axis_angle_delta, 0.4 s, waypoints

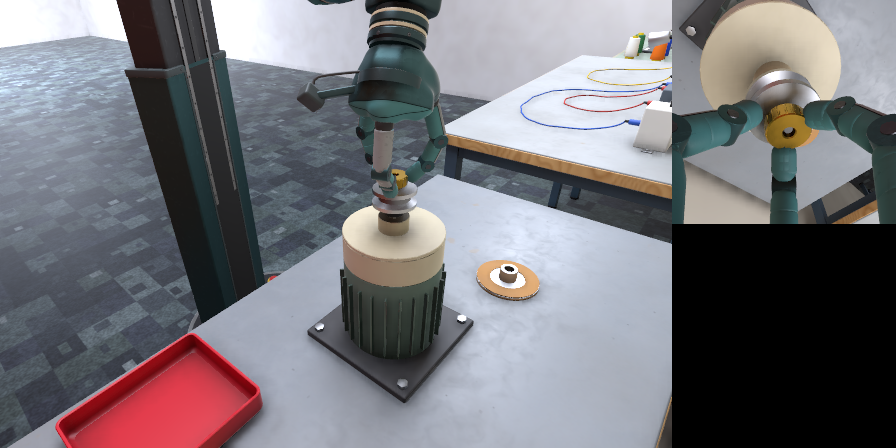R 473 -379 996, 0 19 -98, 6 98 19, 29, tips 0 -26 151, 20 12 152, -17 10 150. Base. Camera 567 -852 1224, -30 80 -53, 94 32 -5

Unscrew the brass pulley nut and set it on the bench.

position: -0.1 0.2 0.1; rotation: 0.01 -0.01 1.00 37.0; gripper: 1.4; thumb: 0.1 3.1 -1.7; index: -3.7 -2.5 -3.3; middle: 3.1 -1.6 -2.2
base: 0.0 0.0 0.0
